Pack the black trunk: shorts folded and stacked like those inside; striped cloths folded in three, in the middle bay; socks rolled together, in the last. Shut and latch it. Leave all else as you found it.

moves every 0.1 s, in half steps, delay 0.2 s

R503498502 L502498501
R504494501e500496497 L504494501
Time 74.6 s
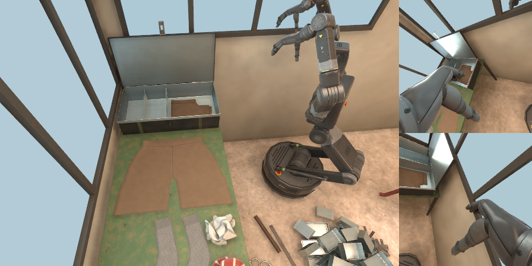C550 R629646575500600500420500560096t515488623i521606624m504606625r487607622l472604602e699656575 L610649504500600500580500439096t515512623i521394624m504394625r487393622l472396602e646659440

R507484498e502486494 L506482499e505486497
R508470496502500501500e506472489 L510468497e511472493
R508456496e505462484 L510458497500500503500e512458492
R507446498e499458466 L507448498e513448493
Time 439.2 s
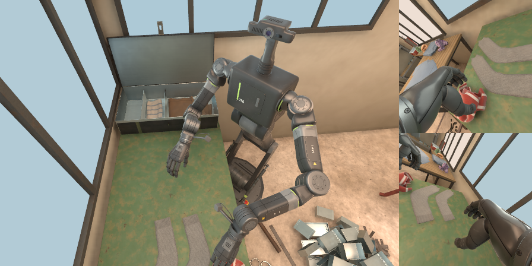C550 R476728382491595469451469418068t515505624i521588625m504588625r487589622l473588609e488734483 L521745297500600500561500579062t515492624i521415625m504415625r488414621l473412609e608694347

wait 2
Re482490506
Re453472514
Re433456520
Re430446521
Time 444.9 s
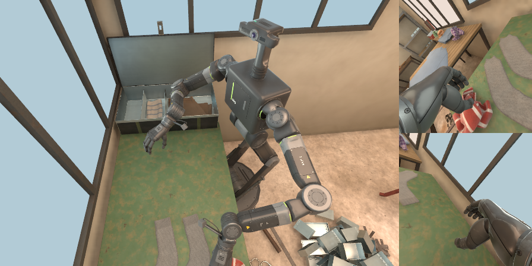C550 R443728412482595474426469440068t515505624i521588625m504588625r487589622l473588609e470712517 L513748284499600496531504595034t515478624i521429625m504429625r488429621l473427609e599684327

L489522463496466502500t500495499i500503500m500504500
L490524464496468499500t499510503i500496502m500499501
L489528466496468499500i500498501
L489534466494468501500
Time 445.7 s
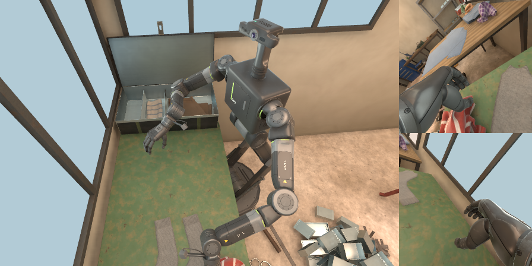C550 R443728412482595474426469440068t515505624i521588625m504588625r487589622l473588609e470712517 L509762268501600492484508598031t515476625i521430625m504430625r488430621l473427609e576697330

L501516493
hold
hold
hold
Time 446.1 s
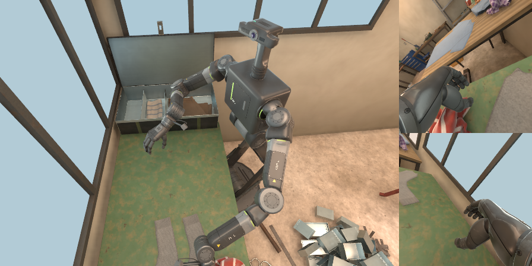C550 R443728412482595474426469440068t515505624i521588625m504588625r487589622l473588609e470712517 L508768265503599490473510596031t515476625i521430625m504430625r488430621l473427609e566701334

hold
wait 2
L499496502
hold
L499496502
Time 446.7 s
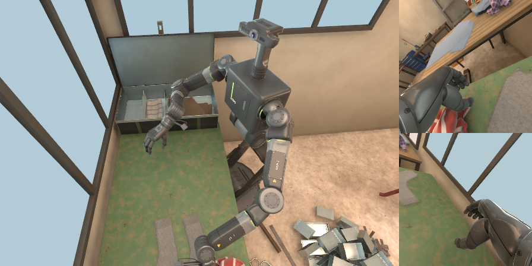C550 R443728412482595474426469440068t515505624i521588625m504588625r487589622l473588609e470712517 L508768265503599490473510596031t515476625i521430625m504430625r488430621l473427609e566701334

hold
hold
hold
L503504502
L505512504
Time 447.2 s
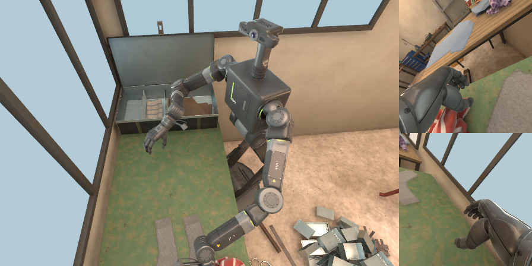C550 R443728412482595474426469440068t515505624i521588625m504588625r487589622l473588609e470712517 L508768264503599490473510596031t515476625i521430625m504430625r488430621l473427609e565701334

L508520503
L512524502
L516526502
L519522505
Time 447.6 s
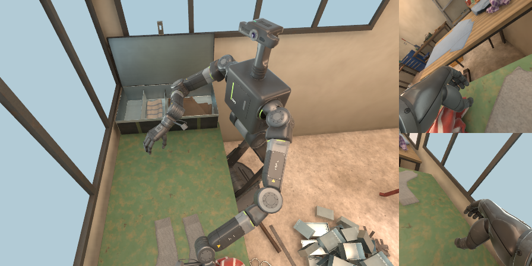C550 R443728412482595474426469440068t515505624i521588625m504588625r487589622l473588609e470712517 L509771264503599490473510596031t515476625i521430625m504430625r488430621l473427609e565702335

L522518507e515502497
L527516508e522500495
L530508511
L530504511
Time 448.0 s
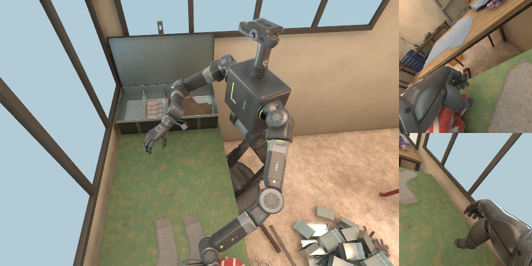C550 R443728412482595474426469440068t515505624i521588625m504588625r487589622l473588609e470712517 L513776265503599490473511596031t515476625i521430625m504430625r488430621l473427609e567704335

L525500510
L519498508
L511496506
L503496505
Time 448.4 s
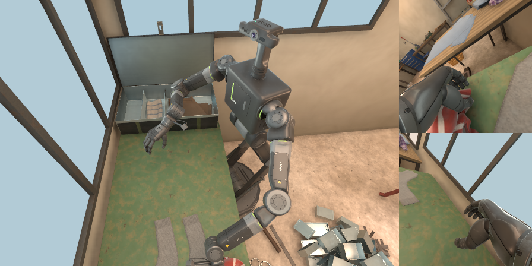C550 R444728412482595474426469440068t515505624i521588625m504588625r487589622l473588609e470712517 L518778266503599490473511596031t515476625i521430625m504430625r488430621l473427609e573703334

hold
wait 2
Lt500494500i500505500m500505500r500505500l500505500
hold
Lt500494500i500505500m500506500r500505500l500505500
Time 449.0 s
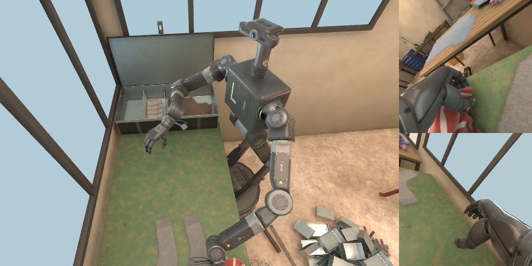C550 R443728412482595474426469440068t515505624i521588625m504588625r487589622l473588609e470712517 L519778267503599490473510596031t515476625i521431625m504430625r488430621l473427609e575703333

Lt500495500i500505500m500505500r500505500l500505500
Lt500495500i500505500m500505500r500505500l500505500
Lt500495500i500506500m500506500r500505500l500505500
Lt500495500i500506500m500506500r500505500l500505500
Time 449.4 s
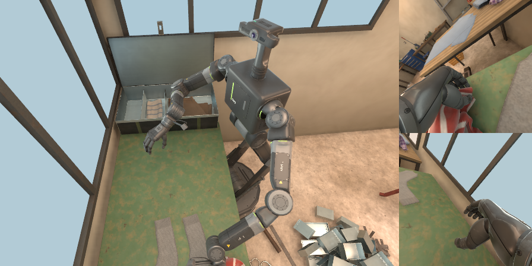C550 R443728412482595474426469440068t515505624i521588625m504588625r487589622l473588609e470712517 L519778267503599490473510596016t515468625i521438626m504438626r488437622l473435609e575703333

Lt500495500i500506500m500506500r500505500l500505500
Lt500495500i500506500m500506500r500505500l500505500
Lt500494500i500506500m500506500r500505500l500505500
Lt500493500i500507499m500506500r500505500l500505500
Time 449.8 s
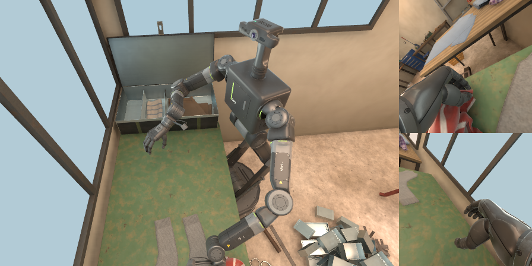C550 R443728412482595474426469440068t515505624i521588625m504588625r487589622l473588609e470712517 L519778267503599490473511596002t515462625i521445626m504445626r488444622l473441609e575703333

Lt500491499i500508498m500506499r500505500l500505500
Lt502481493i499513496m501507497r500506500l500506500
Lt504464485i497521491m501513494
Lt506453475i496527486m502516491
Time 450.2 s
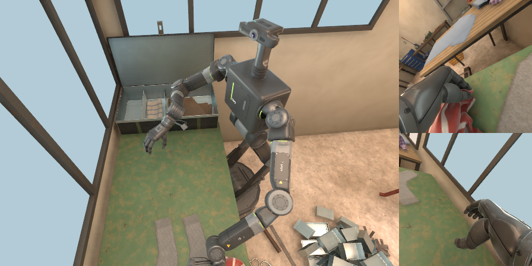C550 R443728412482595474426469440068t515505624i521588625m504588625r487589622l473588609e470712517 L519778267503599490473510596000t515462627i522447627m504448627r488450622l472447609e575703333

hold
hold
hold
hold
hold
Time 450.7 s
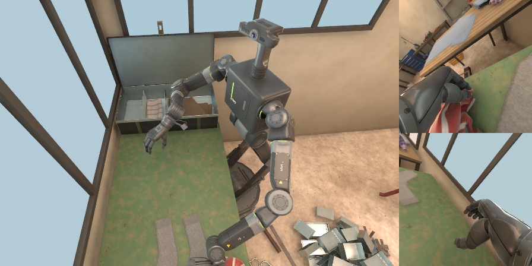C550 R443728412482595474426469440068t515505624i521588625m504588625r487589622l473588609e470712517 L519778267503599490473511596000t514461626i522446627m501448628r488453622l473451609e575703333

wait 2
Lm504516491
hold
Lt506454476
L503488502
L505470507499502502500
L508446509497506500500
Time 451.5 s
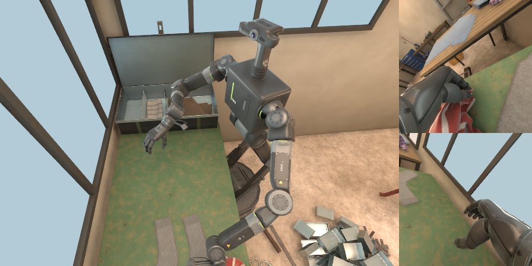C550 R443728412482595474426469440068t515505624i521588625m504588625r487589622l473588609e470712517 L519778267503599490473510596000t515461626i522446627m504448628r488453622l473451609e575703333

L512424514498508499500
L513412516498510499500
L512408517497510500500
L512408517496512499500
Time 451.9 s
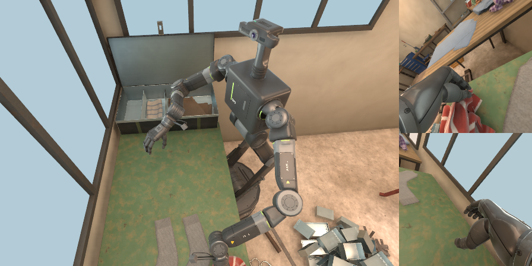C550 R443728412482595474426469440068t515505624i521588625m504588625r487589622l473588609e470712517 L521766269503599489477512597000t515460626i522446627m504447628r488453622l473451609e582699331

L512408517496512499500e543450488
L512406517496514499500
L512406517496516499500
L512406520494518501500
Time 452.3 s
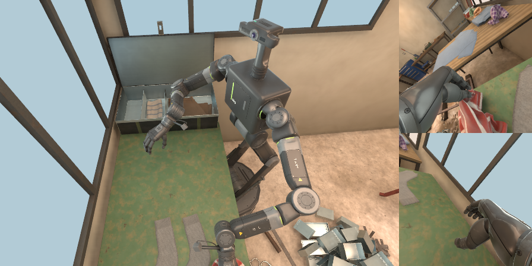C550 R443728413482595474426469440068t515505624i521588625m504588625r487589622l473588609e470712517 L523748271502599485485515598000t515460626i522446627m504447628r488453622l473451609e591690328

L515404520493520499500
L514404521493520499500
L511406522493520499500
L508410522492518501500
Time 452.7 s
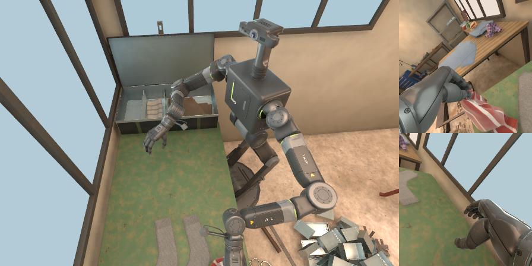C550 R443728412482595474426469440068t515505624i521588625m504588625r487589622l473588609e470712517 L525729275500598480498520598000t515460626i522446627m504447628r488453622l473451609e601680327

L507414523492518501500
L503414528492522501500
L499420533490528503500
L494422536488530506500
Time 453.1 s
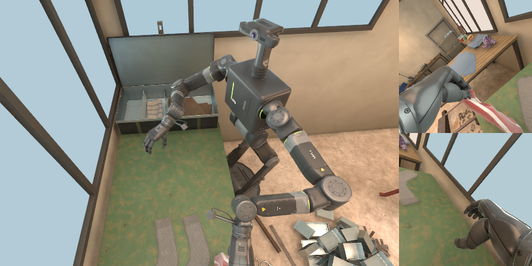C550 R443728413482595474426469440068t515505624i521588625m504588625r487589622l473588609e470712517 L527711279497597474511526596000t515460626i522446627m504447628r488453622l473451609e609673328

L492424542488532506500
L489426550488534506500
L485428554488534506500
L480430558487532507500
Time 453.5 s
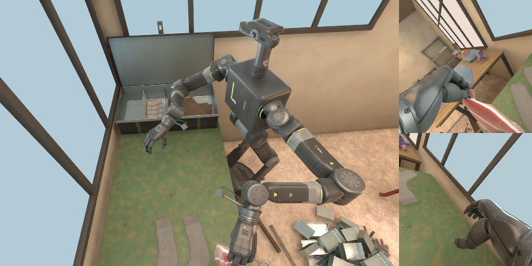C550 R444728413482595474426469440068t515505624i521588625m504588625r487589622l473588609e470712517 L525695286488594468531534589000t515460626i522446627m504447628r488453622l473451609e617666331

L477434561487532507500
L478442557488530506500
L480454548490524503500
L485472532493516502500
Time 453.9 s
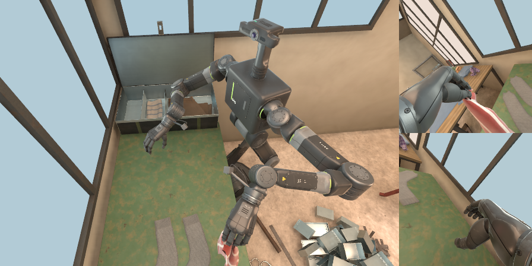C550 R444728413482595474426469440068t515505624i521588625m504588625r487589622l473588609e470712517 L521682297476590463548544576000t516460626i522446627m504447628r488453622l473451609e622662334

L493486515
hold
L500498503
hold
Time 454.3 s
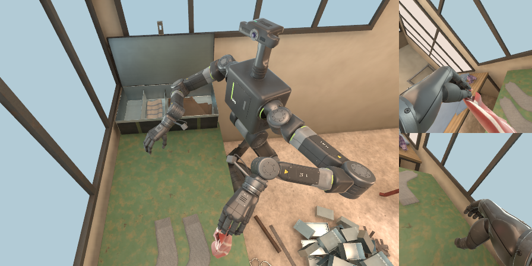C550 R444728413482595474426469440068t515505624i521588625m504588625r487589622l473588609e470712517 L518677303471588462555547569000t516460626i522446627m504447628r488453622l473451609e623661335

hold
hold
hold
hold
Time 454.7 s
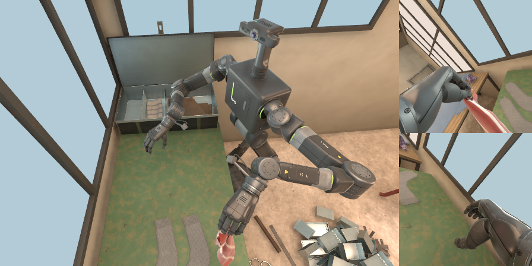C550 R444728413482595474426469440068t515505624i521588625m504588625r487589622l473588609e470712517 L518677303471588462554547569000t516460626i522446627m504447628r488453622l473451609e623661335

hold
hold
hold
hold
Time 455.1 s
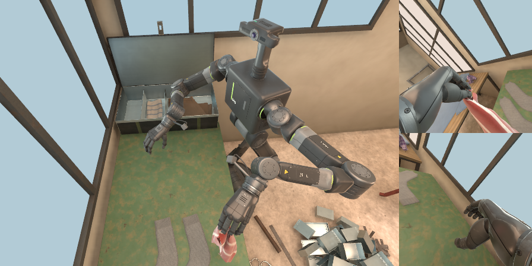C550 R444728413482595474426469440068t515505624i521588625m504588625r487589622l473588609e470712517 L518677303471588463554547569000t516460626i522446627m504447628r488453622l473451609e623661335

hold
hold
hold
hold
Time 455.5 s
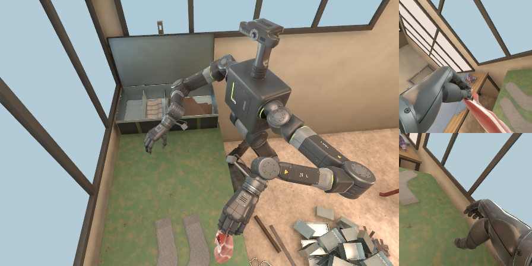C550 R444728413482595474426469440068t515505624i521588625m504588625r487589622l473588609e470712517 L518677303471588463554547569000t516460626i522446627m504447628r488453622l473451609e623661335

hold
hold
hold
hold
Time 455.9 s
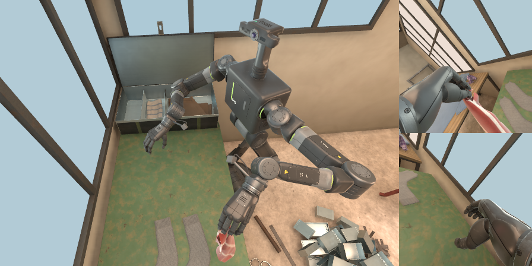C550 R444728413482595474426469440068t515505624i521588625m504588625r487589622l473588609e470712517 L518677303471588463554547569000t516460626i522446627m504447628r488453622l473451609e623661335

hold
hold
hold
hold
